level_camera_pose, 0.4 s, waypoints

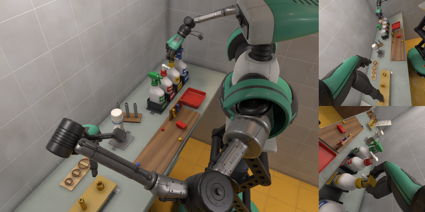R 62 770 1285, -26 95 18, -58 -1 -81, 22, tips 14 27 124, 24 63 126, 6 64 125, -10 43 56, -22 42 51. L -188 564 421, 0 100 -1, 11 -1 -99, 96, tips 15 12 123, 21 -106 124, 4 -106 125, -13 -107 122, -28 -104 102. Base. Camera 1823, -1 67 74, 100 2 0
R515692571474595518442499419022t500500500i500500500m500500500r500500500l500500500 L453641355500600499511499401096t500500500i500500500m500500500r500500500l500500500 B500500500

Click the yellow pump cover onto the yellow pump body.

R515691571472595515450499414007t503530488i497482494m500485493l501499501 L453641355500600500511500401096
